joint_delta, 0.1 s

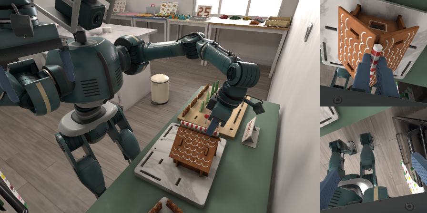R joints 157 56 -106 112 -39 112 -118, 270 -239 393, 0 0 -100, 0 -100 0, 110. L joints 105 14 -104 55 119 -100 51, 537 96 182, -25 -4 -97, 18 -98 0, 11. Torso joints 365. Base. Camera 700 -355 573, -54 64 -55, 77 64 -1

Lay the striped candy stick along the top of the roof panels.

L498503500505498503501497
